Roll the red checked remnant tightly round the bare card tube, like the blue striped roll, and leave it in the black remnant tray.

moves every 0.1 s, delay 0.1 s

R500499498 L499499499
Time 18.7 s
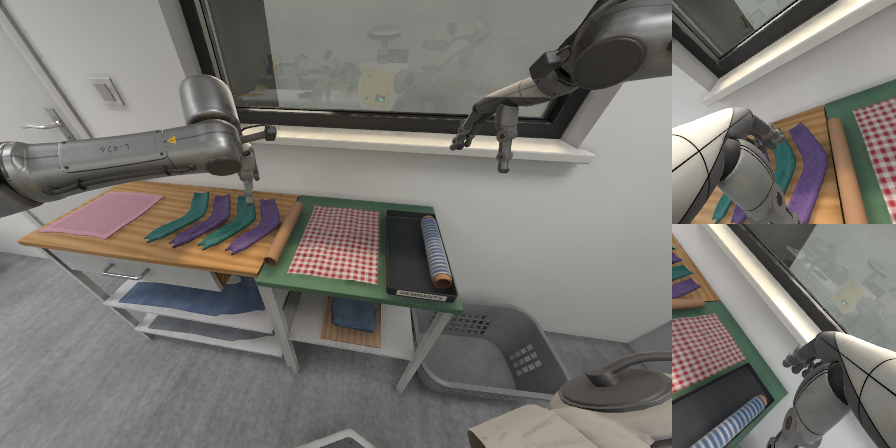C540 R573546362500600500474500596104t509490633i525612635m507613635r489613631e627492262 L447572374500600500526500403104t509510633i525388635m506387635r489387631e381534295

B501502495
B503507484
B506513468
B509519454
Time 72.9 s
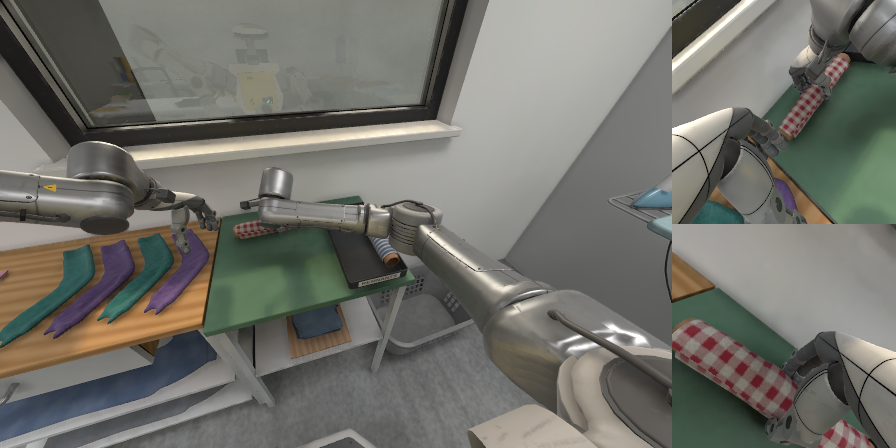C540 R451621395500600500469500595041t514521634i525578636m506579635r489578632e544580343 L415595352505599487489488401080t511498634i524402635m507401635r489401632e368503264

Rt502521495i499489497m500495498
Rt502524494i499487497m500494498
Rt502524494r500494498
Rt502523494
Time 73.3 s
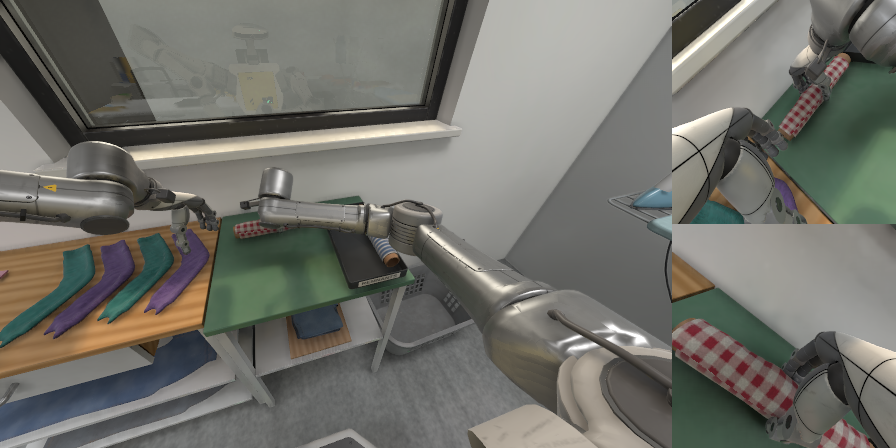C540 R451621395500600500469500595039t514523634i524578635m506578635r489578632e544580343 L415595352505599487489488401080t511498634i524402635m507401635r489401632e368503264

Rt502523494r500495498
R501499500t502523494r500496499
R502499500t502523494 L501499500
Rt502523494
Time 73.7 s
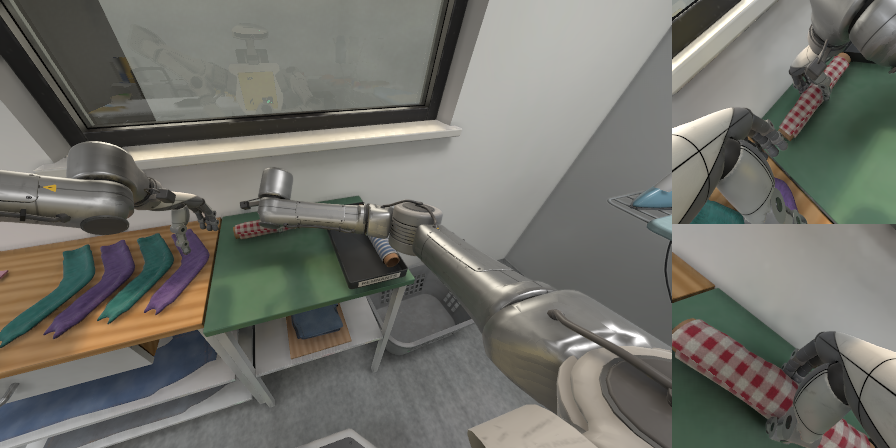C540 R451621396500600500469500595039t514523634i524578635m507578635r489578632e544580343 L415595352505599487489488401080t511498634i524402635m507401635r489401632e368503264

Rt502523495
Rt502523495
Rt502523494
R501495498t502523495m500494499
R500488496500502500500t502523495
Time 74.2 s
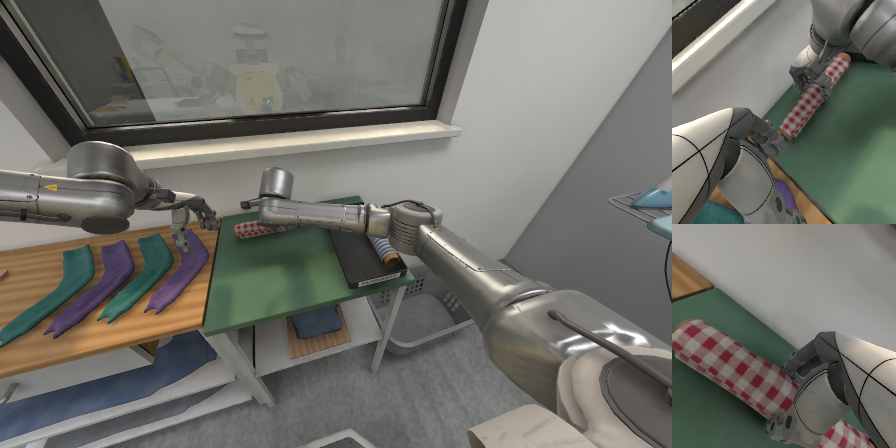C540 R451621396500600500469500595039t514523634i524578635m507578635r489578632e544580343 L415595352505599487489488401080t511498634i524402635m507401635r489401632e368503264

R501480493500507501500t502522495i499488498
R504474489500513500500t502522495
R510473487500517500500t502521496i499489498r500497499
R516476486500519500500t502520496
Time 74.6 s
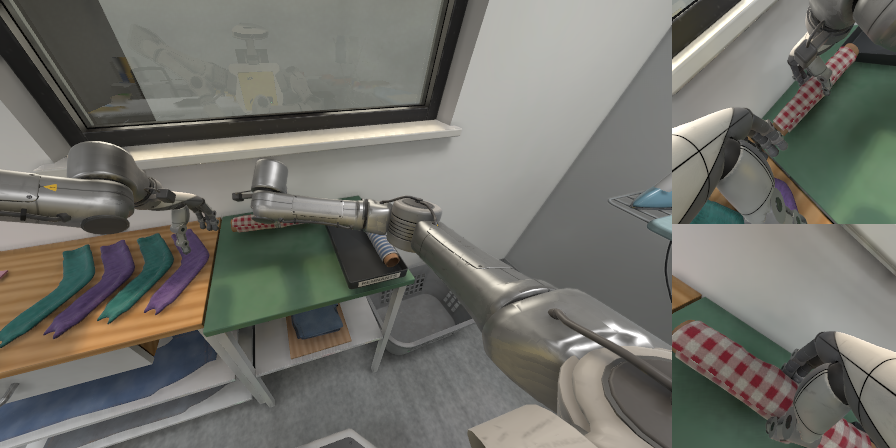C540 R452612392500600500482499598039t514523634i524578636m507578635r489578632e543578343 L415595352505599487489488401080t511498634i524402635m507401635r489401632e368503264

R521480486500520500500t502518496i500490498m500495499e501496501
R525484487500519499500t502517496i500491498e503497501
R528488488499519499500t501516497r500498500e505501500
R529492488499520500500t501515497i499492498m500496499e508496502
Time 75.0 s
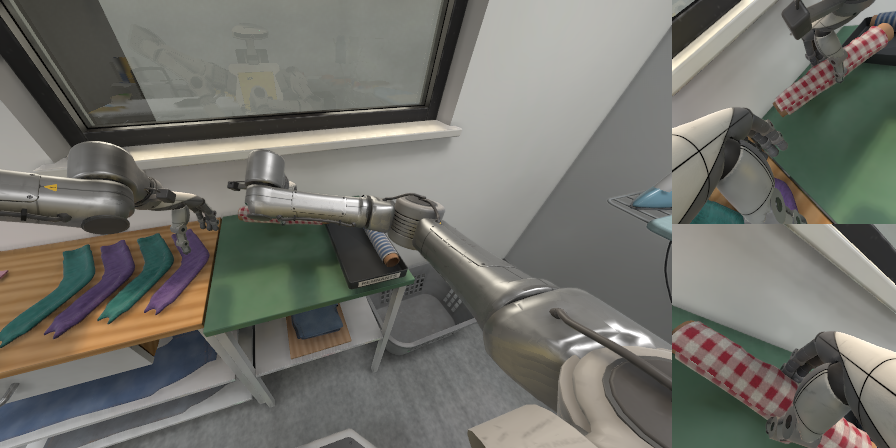C540 R461605387499600501511499599039t514522634i525577636m507578635r489578631e543576344 L415595352505599487489488401080t511498634i524402635m507401635r489401632e368503264

R530494489499520500500t501515497e513486505
R531494490500519499500t501515497e515480506
R531496491500519499500t501517497i499491499m500495499r500497499e517472507
R531498492499519499500t502517497e519463507
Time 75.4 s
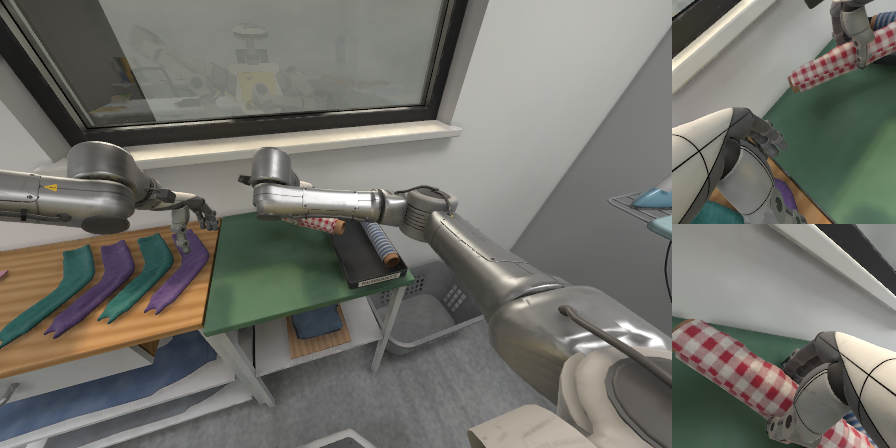C540 R473602383499600502539499592039t514522634i525577635m507578635r489578632e549572345 L415595352505599487489488401080t511498634i524402635m507401635r489401632e368503264

R532499492499519499500t502518496i499491498e518459506
R533499493499520500500t502517497e516462504
R533500494499520500500t501515497i500492498r500498500e514469502
R532501495499519500500t501515497m499496499e515474500
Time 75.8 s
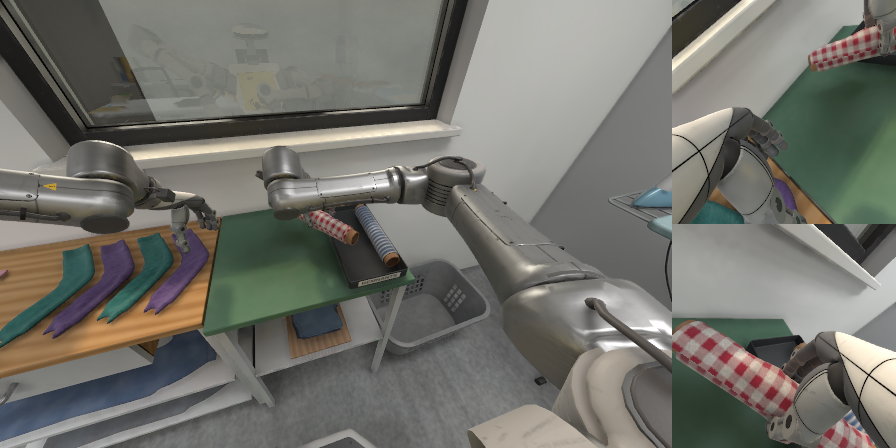C540 R487602380500600502564499577039t514522634i524577635m507578635r489577631e558556348 L415595352505599487489488401080t511498634i524402635m507401635r489401632e368503264

R532503496499519500500t501515497e514479499
R532504497499520500500t501515497e513483499 Le501501504
R531504498499520500500t501515497m500496499r500497499e512483498
R528504499499519499500t501515497e508481498
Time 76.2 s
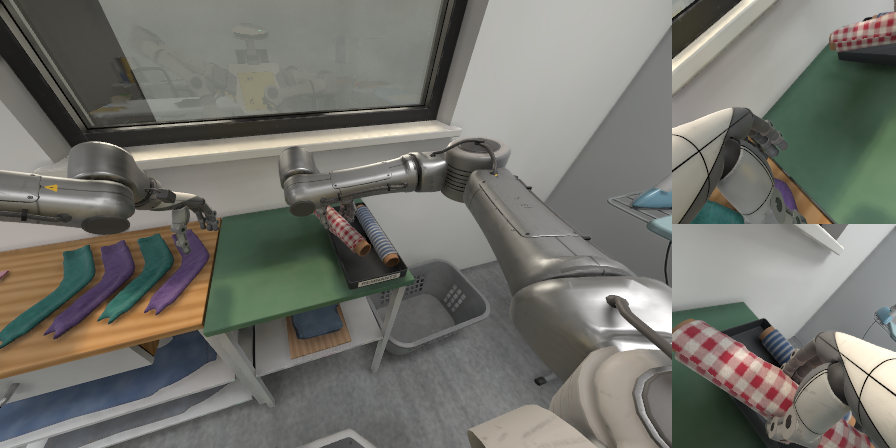C540 R500604378499600501583500556039t514522634i525577635m506578635r489578632e565547347 L415595352505599487489488401080t511498634i524402635m507401635r489401632e368503264

R524503500499519499500t501515497e503478498
R519503501500519500500t501515497e498477498
R514502502500515500500t501515497r500498499e495484499 L501500499
Rt501515497e495493500
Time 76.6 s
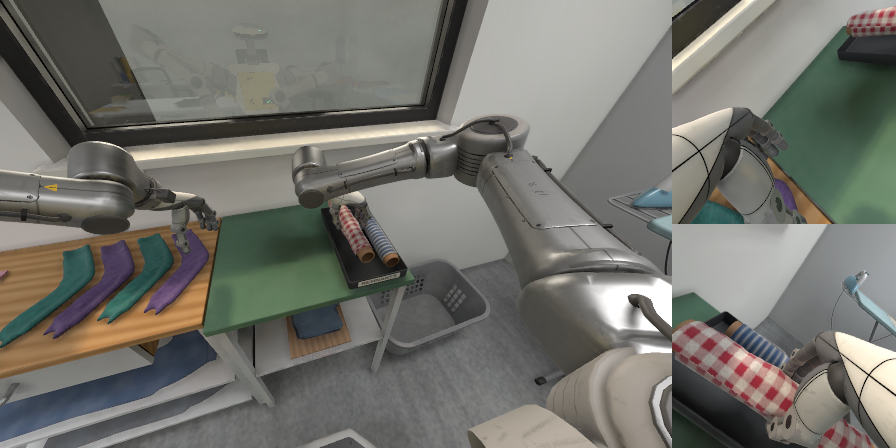C540 R509606379500600501595500530039t514522634i525577635m507578635r489577631e568538346 L415595352505599487489488401080t511498634i524402635m507401635r489401632e368503264

Rt501515497
R500499499500500500500t501515497r500499500
Rt501515497
R500503499t501515497e497498500
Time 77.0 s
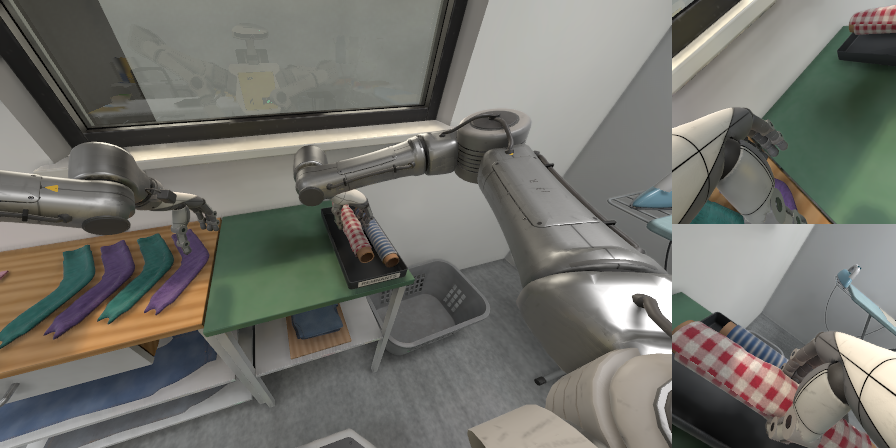C540 R510607379500600501596500527039t514522634i525577635m507578635r489578631e567536346 L415595352505599487489488401080t511498634i524402635m507401635r489401632e368504264

R500510499t501515497e494496500
R500514499t501515497e492494500
R500516499t501515497e491494500
R500516499t501515497e491499501
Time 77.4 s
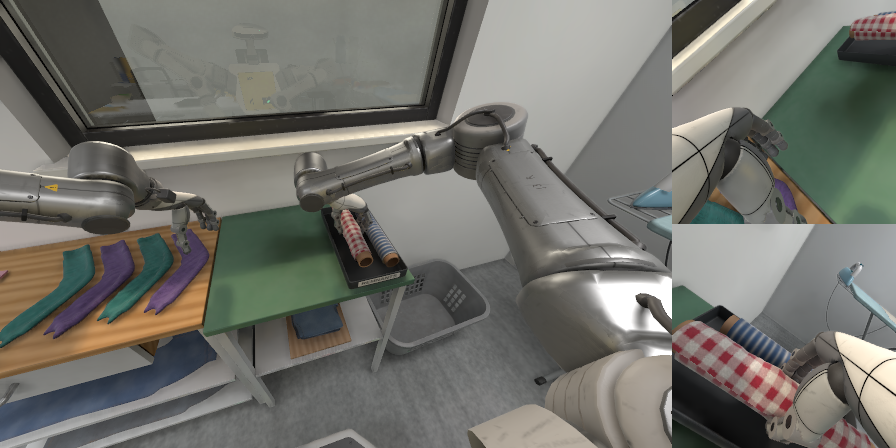C540 R510612379500600501596500527039t514522634i525577635m507578635r489578631e565534346 L415595352505599487489488401080t511498634i524402635m507401635r489401632e368504264

R501516499t501515497e493507502
R501514499500501500500t501515497e495509502
R501511499t501515497
R501506499t501514498i499493499m500497499
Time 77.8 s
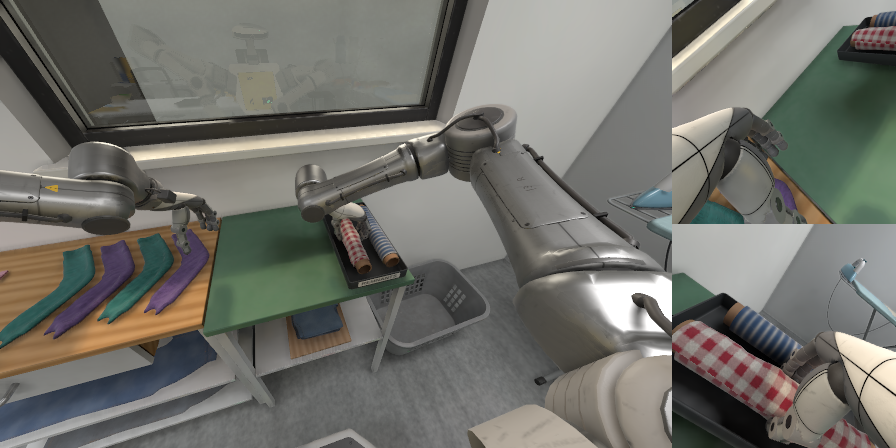C540 R510619379500600500596500527039t514522634i525577635m507578635r489578631e563535346 L415595352505599487489488401080t511498634i524402635m507401635r489401632e368504264

R501502499t500506499i500499500m500501500r500502500
Rt499498500i500505500m500505500r500506500
Rt499495500i500507500m500506500r500507500
Rt499494500i500506500m500505500
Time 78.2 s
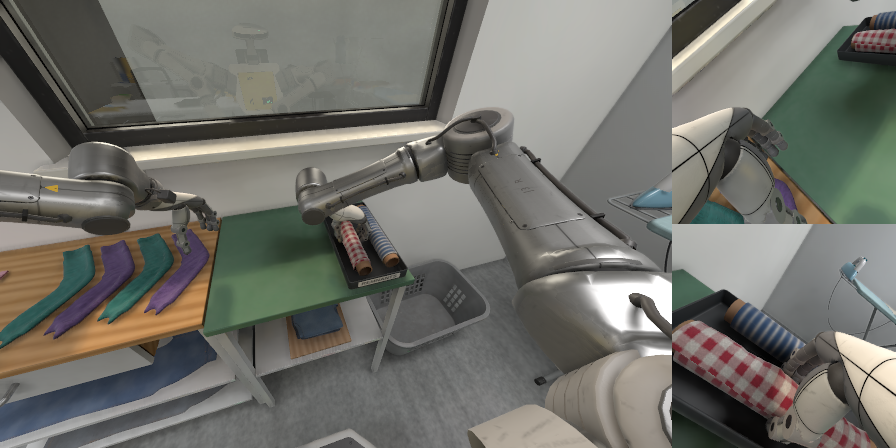C540 R510620379500600501596500526043t514522634i525581636m507581635r489582631e562536347 L415595352505599487489488401080t511498634i524402635m507401635r489401632e368504264

hold
Ri500501500
hold
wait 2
R500489499t500501500
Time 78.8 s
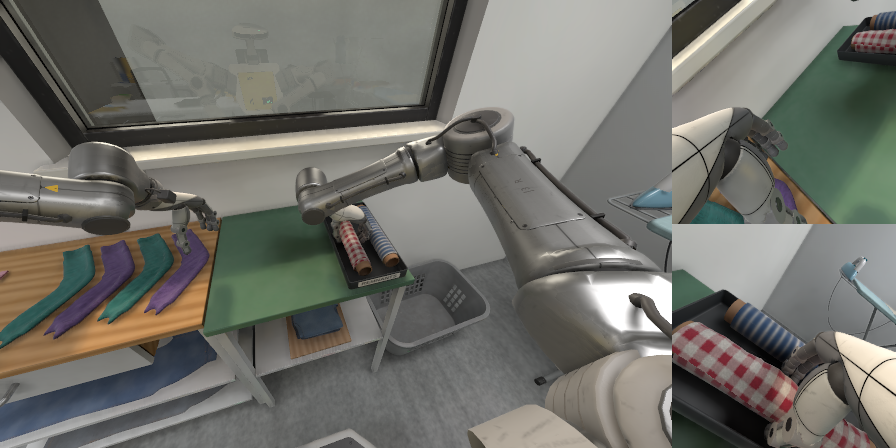C540 R510620379500600501596500526052t513516634i525585636m507585636r489585631e562536347 L415595352505599487489488401080t511498634i524402635m507401635r489401632e368504264

R501478499e498481497
R502468497e498468494
R502462494500499500500e498461491
R502460491500494500500e501461489
